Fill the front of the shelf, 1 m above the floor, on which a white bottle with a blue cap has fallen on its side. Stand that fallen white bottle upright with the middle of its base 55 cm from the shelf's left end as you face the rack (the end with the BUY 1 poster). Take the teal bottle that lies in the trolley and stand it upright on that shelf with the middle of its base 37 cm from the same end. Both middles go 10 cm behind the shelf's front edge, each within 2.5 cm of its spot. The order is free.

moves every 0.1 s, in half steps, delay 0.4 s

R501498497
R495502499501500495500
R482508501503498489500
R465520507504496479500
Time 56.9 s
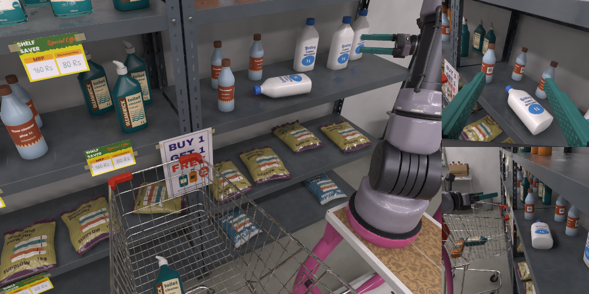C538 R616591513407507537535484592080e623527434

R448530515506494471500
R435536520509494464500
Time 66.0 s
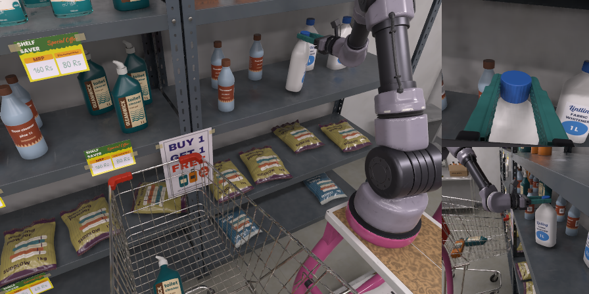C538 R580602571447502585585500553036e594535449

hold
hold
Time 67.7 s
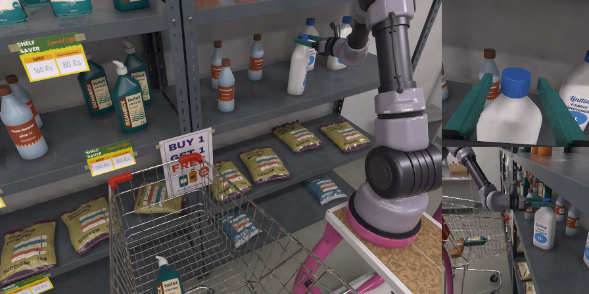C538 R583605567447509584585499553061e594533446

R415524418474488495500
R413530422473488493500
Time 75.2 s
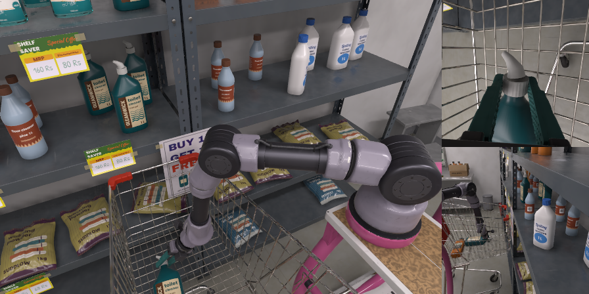C538 R436767412441581496576557532032e496622404

R482444501518472522500
R480442498519470524500
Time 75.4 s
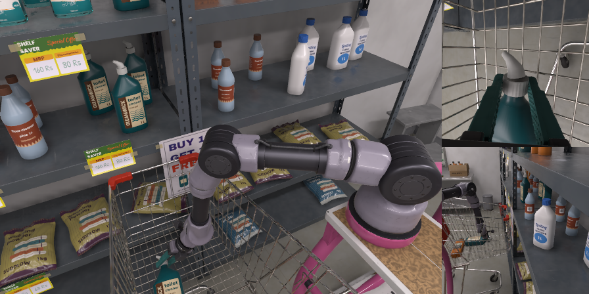C538 R436767412440580496575558534032e496622404

R479438496520472525500
R480436494521472527500
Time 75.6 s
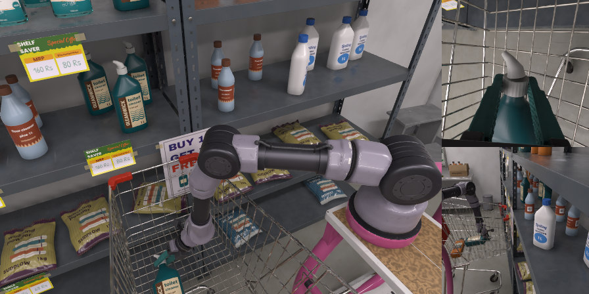C538 R434762412435576494567561543032e496620401

R483436491521474527500
R488436491523474526500
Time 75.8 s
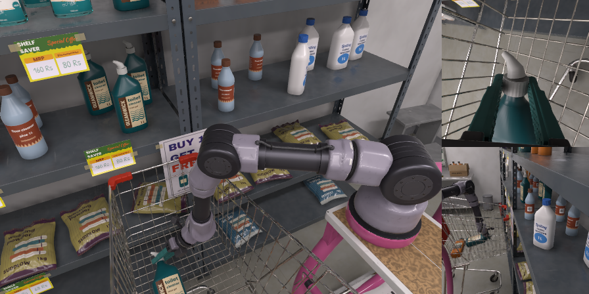C538 R433759412431572493560562550032e495619400

R487434487524476528500
R490434487525478527500
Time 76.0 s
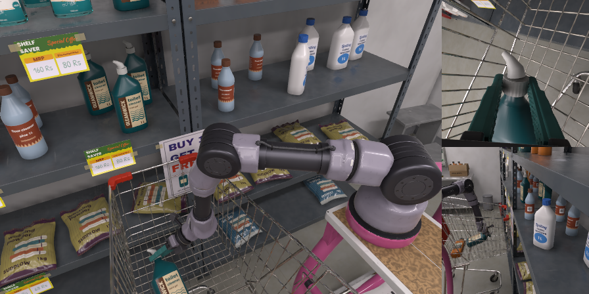C538 R430753411427567490550563560032e495617398

R492436486525482527500
R494436487528484527500
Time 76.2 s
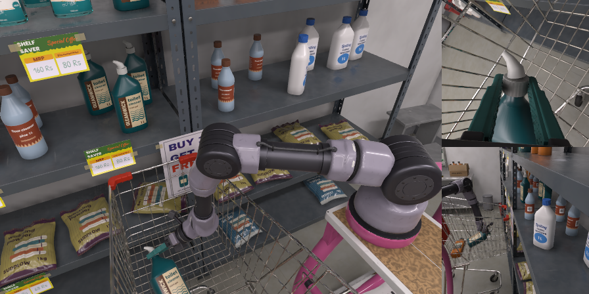C538 R429747411422562488539562568032e495615396

R496438486530486526500
R498440489532488525500
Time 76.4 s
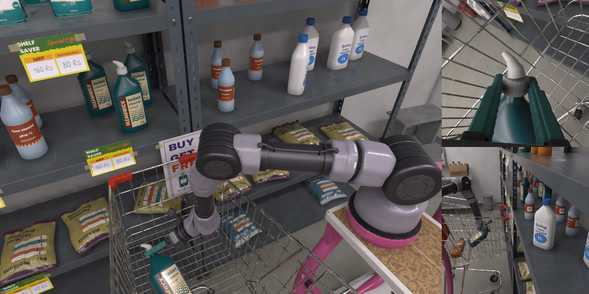C538 R428739409417554486525558578032e495613391

R500446496531492524500
R502448496532494523500
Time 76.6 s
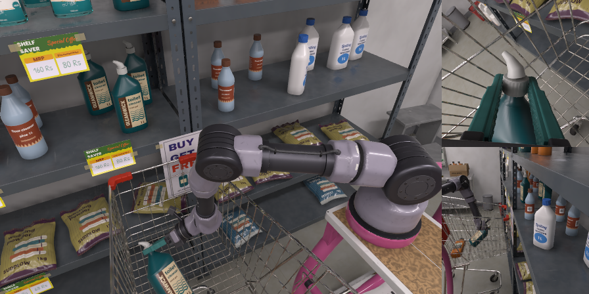C538 R427735408414550486518554582032e495612389

R502432499531496521500
R504414502530498519500e510468447
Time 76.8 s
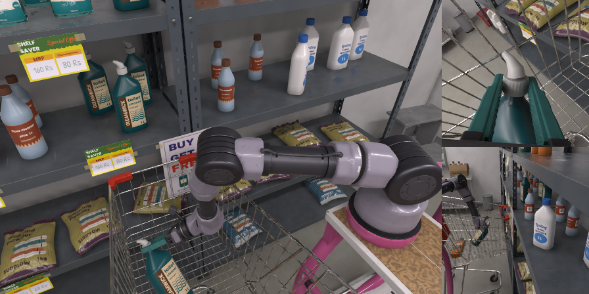C538 R427729406411544487509545589032e495610384

R503392505525502515500e515444451
R505380504520504514500e519428458
